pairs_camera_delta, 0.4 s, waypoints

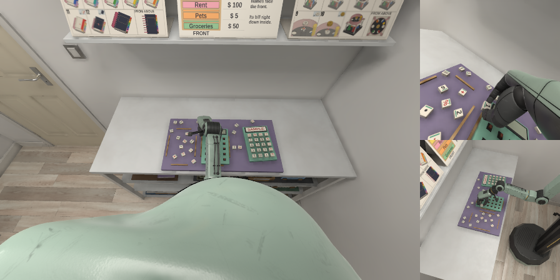R -57 -51 994, -15 46 88, -12 -89 45, 7, tips 20 38 148, 21 74 150, 8 54 75, -14 52 68. Base. Camera 1754, 0 -53 -85

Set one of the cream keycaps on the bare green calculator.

position x=+17 y=+46 z=-28 rotation rx=-0.3 ry=-13.4 rz=-21.4 grip=-7 thumb thumb_x=+2 thumb_y=+14 thumb_z=-4 index index_x=+2 index_y=-13 index_z=-4 middle middle_x=+0 middle_y=-1 middle_z=+0 ring ring_x=+0 ring_y=-1 ring_z=+0
